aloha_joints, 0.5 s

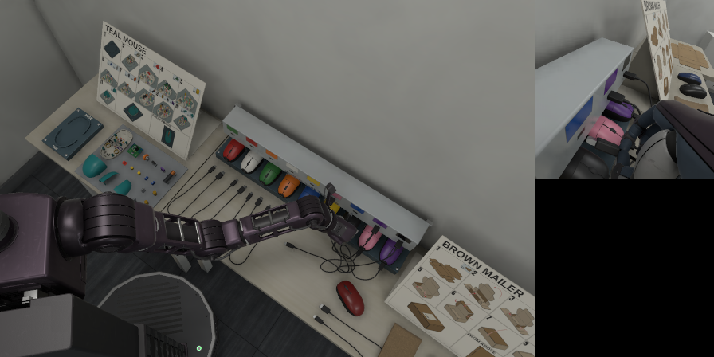R joints 5 26 84 76 -16 -64 63, 119 -707 132, 35 -27 -90, -72 -69 -7, 0, tips 15 35 91, 17 42 92, 5 37 57, -9 35 50, -18 34 46. Torso joints 799. Base. Camera -248 -398 1293, 43 -9 -90, -16 -99 2
[0.085, 0.453, 1.460, 1.335, -0.279, -1.124, 1.101, 0.00, 0.015, 0.035, 0.091, 0.017, 0.042, 0.092, 0.005, 0.037, 0.057, -0.009, 0.035, 0.050, -0.018, 0.034, 0.046, 0.799, 0.000, 0.000, 0.000]

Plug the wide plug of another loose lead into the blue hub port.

[0.070, 0.507, 1.443, 1.252, -0.270, -1.117, 1.062, 0.00, 0.015, 0.039, 0.089, 0.017, 0.038, 0.090, 0.005, 0.037, 0.057, -0.009, 0.035, 0.050, -0.018, 0.034, 0.046, 0.799, 0.000, 0.000, 0.000]
